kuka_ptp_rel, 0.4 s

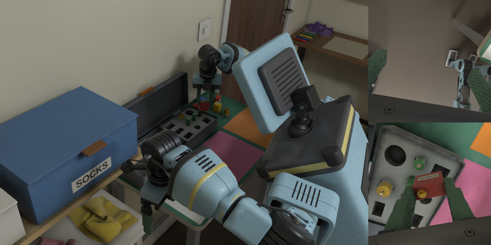R joints 143 39 -85 88 -78 105 -65, 566 -222 140, 0 1 -100, -90 -44 0, 39. L joints 40 126 14 101 129 -97 17, 404 450 232, 0 0 -100, 0 -100 0, 110. Torso joints 243. Base. Camera 112 1002 966, 33 -74 -59, -90 -44 6

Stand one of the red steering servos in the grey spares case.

R: PTP_REL {A1 -0.78, A2 -4.92, A3 0.79, A4 -3.33, A5 -1.08, A6 -0.12, A7 -10.75}
R: GRIP(33.4)
